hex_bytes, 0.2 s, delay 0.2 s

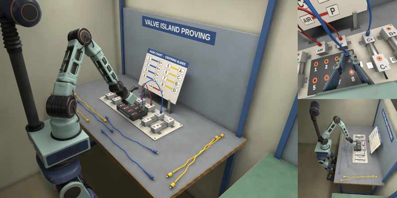R -43 821 1379, 51 75 43, 63 1 -77, 16. Base. Camera 899, 1 48 88, 100 -2 0

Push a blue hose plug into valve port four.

7BC8028458097E67FAFFF800800800
